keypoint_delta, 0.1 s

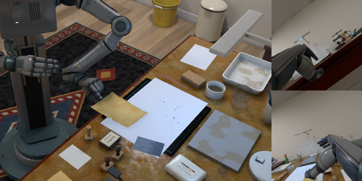R -266 837 1150, 90 28 33, 43 -51 -74, 93, tips 15 -10 122, 21 103 119, 4 105 123, -13 105 119, -28 101 98. L -93 1098 1246, 60 53 -59, -39 85 36, 16, tips 15 -23 122, 15 -72 123, 7 -36 87, -9 -32 78, -18 -32 70. Camera 1104, 4 64 77, 100 -7 0

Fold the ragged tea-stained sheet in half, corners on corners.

R500500500 L512498495502496498499504501t500500500i499501500m500500500r500500500l500500501
